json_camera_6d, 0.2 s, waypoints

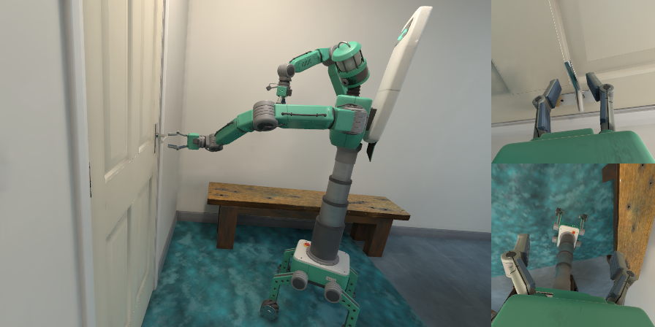R 191 -292 1469, -13 95 28, 36 -22 91, 116. L -358 -111 1247, -97 -3 -24, 10 -95 -29, 45. Base. Camera 1310, 13 -95 -28
{"right": {"position": [0.191, -0.292, 1.469], "rotation": [-0.925, -0.215, 0.314, 0.359, -0.221, 0.907], "gripper": 0.116}, "left": {"position": [-0.358, -0.111, 1.247], "rotation": [0.225, 0.302, -0.926, 0.100, -0.953, -0.287], "gripper": 0.045}, "base": [0.000, 0.000, 0.000]}

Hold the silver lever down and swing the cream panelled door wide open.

{"right": {"position": [0.191, -0.292, 1.468], "rotation": [-0.925, -0.214, 0.314, 0.359, -0.221, 0.907], "gripper": 0.116}, "left": {"position": [-0.366, -0.111, 1.248], "rotation": [0.214, 0.298, -0.930, 0.095, -0.954, -0.284], "gripper": 0.045}, "base": [0.000, 0.000, 0.000]}
